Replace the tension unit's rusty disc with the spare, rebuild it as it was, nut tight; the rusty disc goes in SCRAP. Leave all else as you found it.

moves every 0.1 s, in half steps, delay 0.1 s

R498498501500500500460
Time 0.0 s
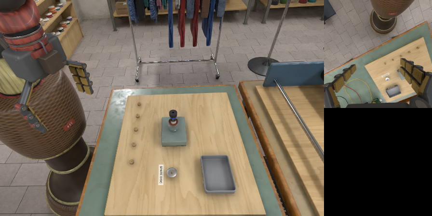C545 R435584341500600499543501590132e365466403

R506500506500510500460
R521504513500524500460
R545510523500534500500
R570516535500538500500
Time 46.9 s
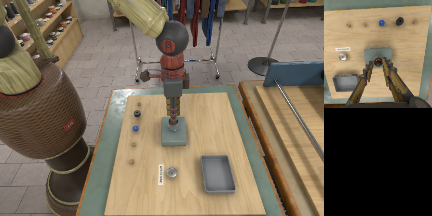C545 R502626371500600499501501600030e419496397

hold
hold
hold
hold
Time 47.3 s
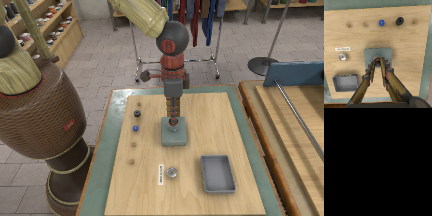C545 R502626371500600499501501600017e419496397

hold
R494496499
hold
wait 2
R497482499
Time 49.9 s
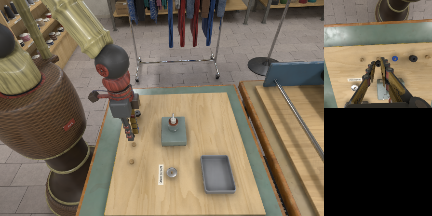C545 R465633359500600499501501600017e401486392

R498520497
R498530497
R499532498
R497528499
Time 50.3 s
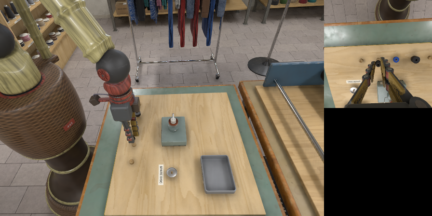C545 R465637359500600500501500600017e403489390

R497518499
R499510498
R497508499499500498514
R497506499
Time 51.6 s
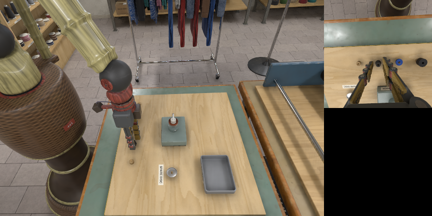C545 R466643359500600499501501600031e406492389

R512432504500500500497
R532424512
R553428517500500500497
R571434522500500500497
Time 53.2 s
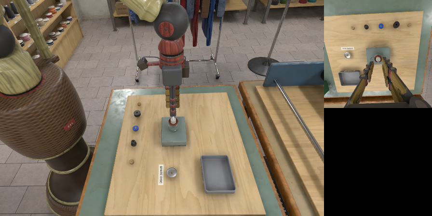C545 R502616371500600499502501600028e415491398

hold
R497512499
R496528498
R494542499
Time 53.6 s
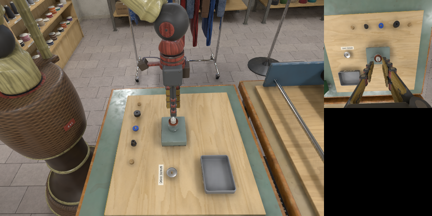C545 R502617371500600499502501600028e416492398

R497544499
R497536499
R497522499500500500484
R496506498
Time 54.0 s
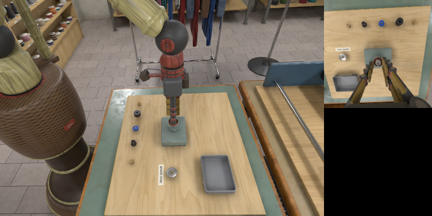C545 R502626371500600499502501600028e419496397

R496500498
hold
R497498499
hold
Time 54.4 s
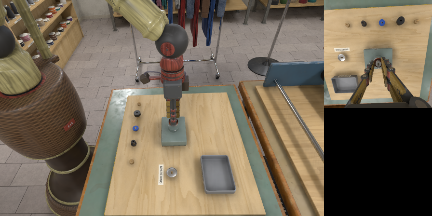C545 R502628371500600499502501600019e420497397

hold
hold
R497482499
R497468499
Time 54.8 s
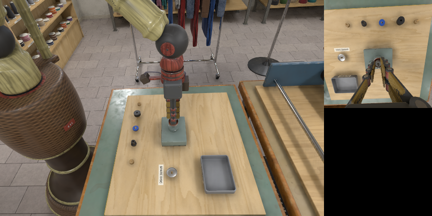C545 R502628371500600499502501600016e420497397

R497456499
R496454501
R497452499
R496454498
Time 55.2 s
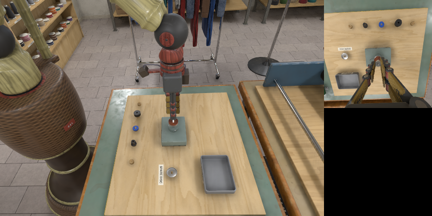C545 R502621371500600499502501600016e417493397

R485464488
R470478477
R448496458
R430508443
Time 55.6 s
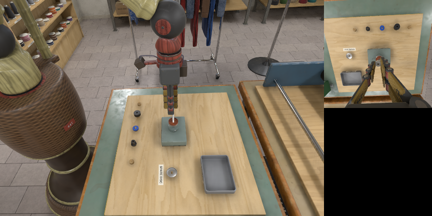C545 R499614369500600499501501600016e413490397

R417522438
R419528437
R419534437
R420538438
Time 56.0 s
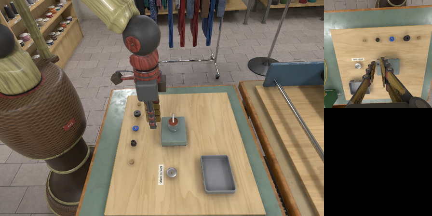C545 R484618357501600500502500600016e405487392

R426540441
R434542448
R454536464
R472528480
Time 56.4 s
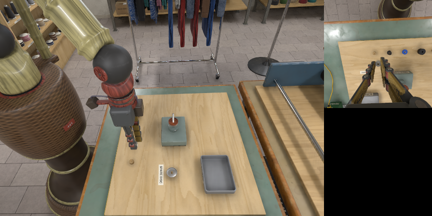C545 R469627344500600500502500600016e401488386

R487514492
R494504499
hold
hold
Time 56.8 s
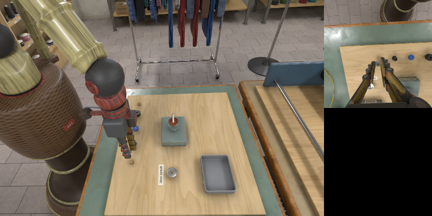C545 R465631341500600500501500600016e401489383

hold
hold
R499498503
hold
hold
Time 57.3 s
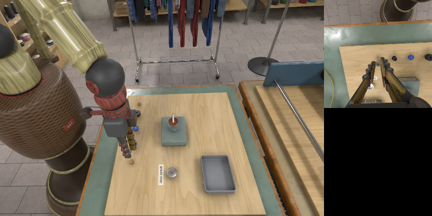C545 R465631342500600499501501600016e401489383

hold
R497508499
R496520498
R496530498
R497532499
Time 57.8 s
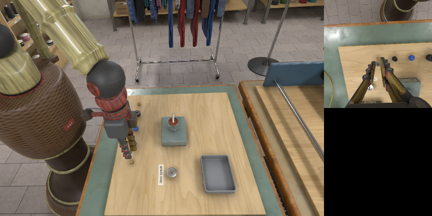C545 R465634342500600500501500600016e403490383

R497526499
R497518499
R500510500
R498508501499500498513
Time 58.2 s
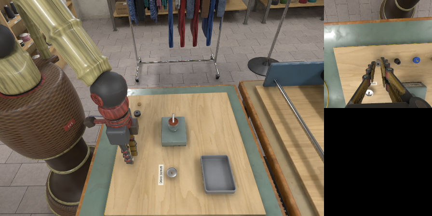C545 R465640342500600500501500600016e405493381

R498504501
R497502499
hold
hold
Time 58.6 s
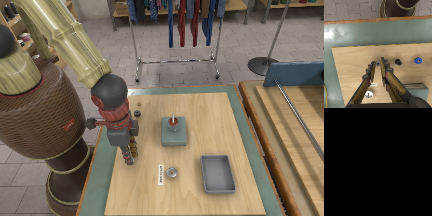C545 R465642342500600499501501600016e406494381

hold
hold
hold
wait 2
R498482501
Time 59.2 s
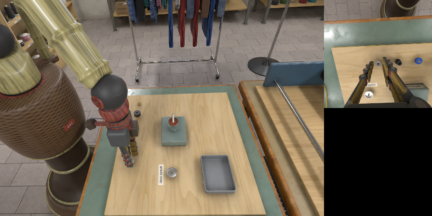C545 R465642341500600499501501600030e406494380

R499464503500500500514
R512446514
R528438527
R549436540
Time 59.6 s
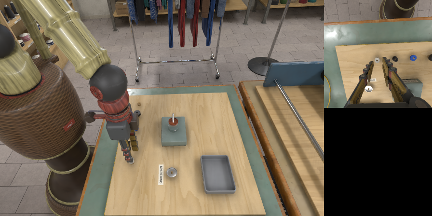C545 R467634343500600499501501600030e404491383

R562440549
R570446557
R572452560
R573456562
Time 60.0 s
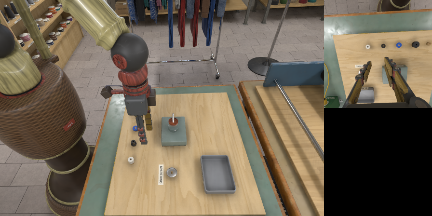C545 R480623354500600499502501600043e405488390

R573460562
R571468558
R565478553
R546494539
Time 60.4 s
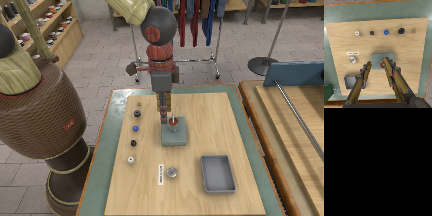C545 R496616367500600499502501600043e411489396

R527502523
R510502508
hold
hold
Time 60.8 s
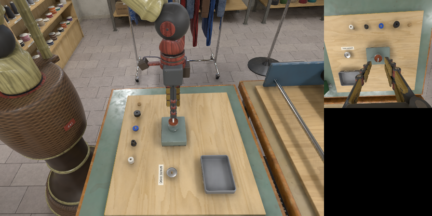C545 R502616371500600499502501600043e415492398

R496498501
hold
hold
R497510499
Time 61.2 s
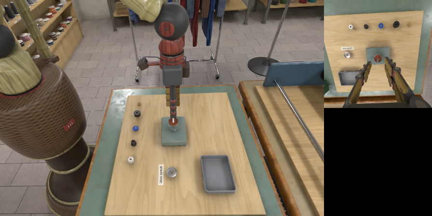C545 R502616372500600499502501600043e415492398

R496522498
R496536498
R498542497
R497544499
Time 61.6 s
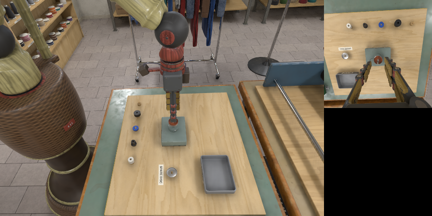C545 R502622371500600499502501600043e417494398

R497538499
R497526499
R496514498500500500484
R497506499
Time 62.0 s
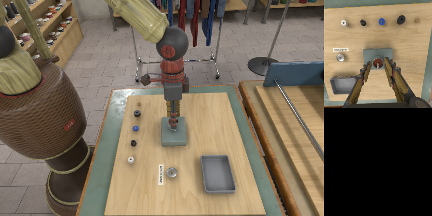C545 R502630371500600499502501600044e420498397

R497502499
hold
hold
hold
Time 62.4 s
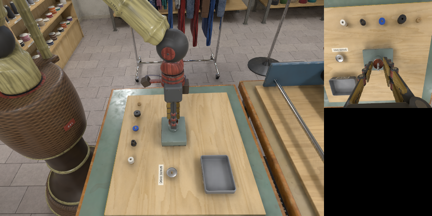C545 R502631371500600499502501600032e421498396

hold
hold
hold
hold
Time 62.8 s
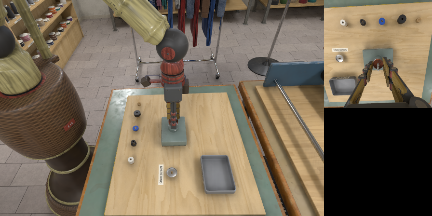C545 R502631371500600499502501600032e421498396

R496498498
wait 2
R496492498
R496486498
R496478498
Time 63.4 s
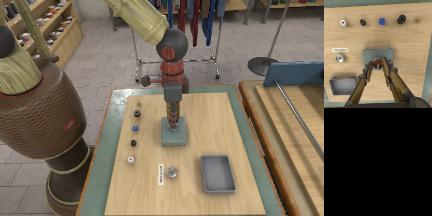C545 R502631371500600499502501600032e421498396

R497474499
R497480499
hold
hold
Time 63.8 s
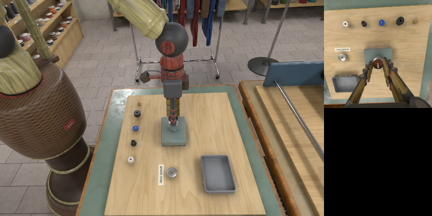C545 R502627371500600499502501600032e419496397

hold
R496482498
R496466498
R497454499
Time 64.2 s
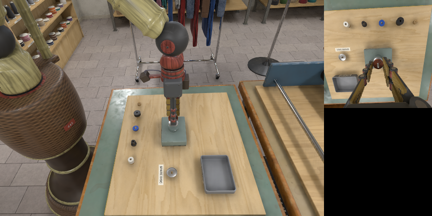C545 R502625371500600499502501600032e419496397

R497454499
R501458494
R507464486
R521480467
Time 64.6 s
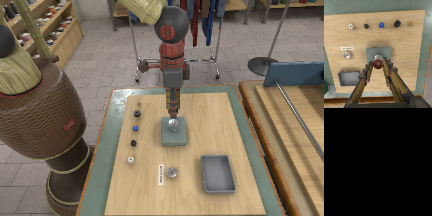C545 R502617370500600499502501600032e416492398

R537494448
R551510429
R559518419
R558524415
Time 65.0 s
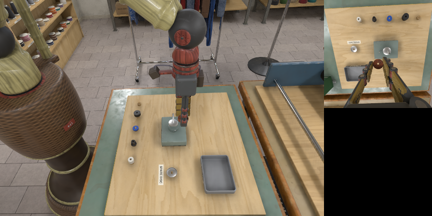C545 R511617359499600500502500600032e422498392

R558528417
R556530419
R555534421499500496500
R552538426
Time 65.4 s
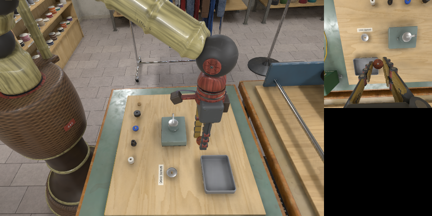C545 R524623341499600500502500600032e433514382

R544540434
R532534452
R519526470
R505512489
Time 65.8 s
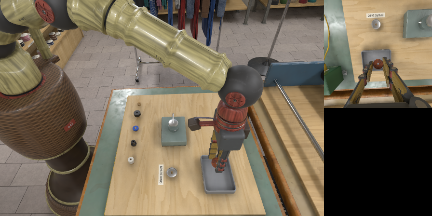C545 R533632329500600500502500600032e440533374

hold
hold
hold
hold
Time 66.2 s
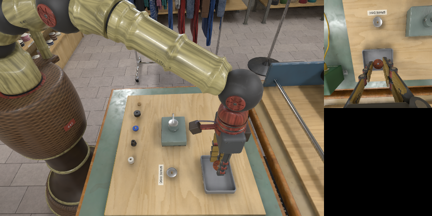C545 R533633328501600499502501600032e441535373

hold
R497510499
R496524501
R496540501
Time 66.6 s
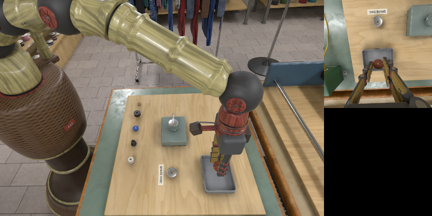C545 R534635328500600500502500600032e441536373

R497542499
R497532499
R496518501500500500512
R496504501
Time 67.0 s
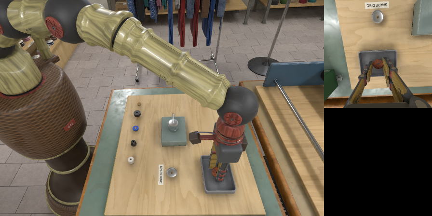C545 R534644328500600500502500600032e443540372

R496500501
hold
hold
hold
